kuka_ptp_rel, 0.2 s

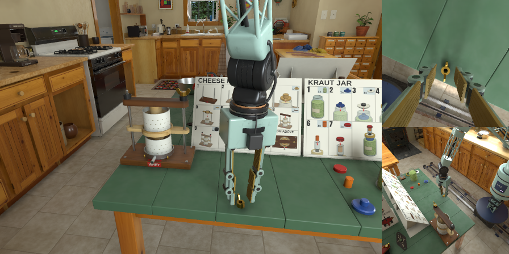R joints 26 49 108 0 23 136, 696 -324 44, -1 1 -100, 31 -95 -1, 44. Torso joints 144. Base. Camera 132 -280 491, 90 15 -40, 16 -99 -2

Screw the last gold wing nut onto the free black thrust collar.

PTP_REL {A1 0.04, A2 0.94, A3 -0.13, A4 0.01, A5 -0.81, A6 -0.05}
